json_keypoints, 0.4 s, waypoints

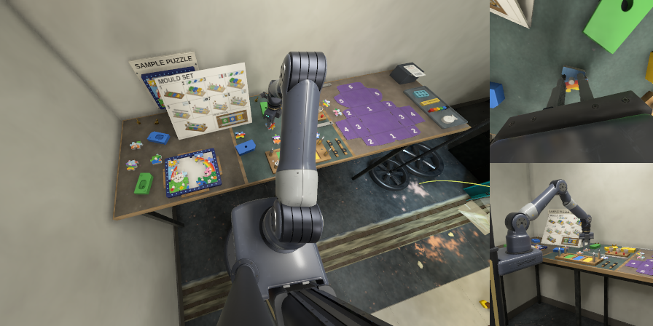R 621 -91 25, -1 0 -100, 74 -67 0, 26. Base. Camera 26 144 732, 46 -7 -89, -15 -99 0
{"arm": {"points": [621.3, -90.1, 145.4, 603.7, -75.3, 25.4, 637.4, -106.0, 25.3]}, "base": [0.0, 0.0, 0.000]}

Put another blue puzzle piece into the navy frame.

{"arm": {"points": [621.1, -89.7, 145.8, 611.0, -81.7, 25.8, 630.6, -99.5, 25.8]}}
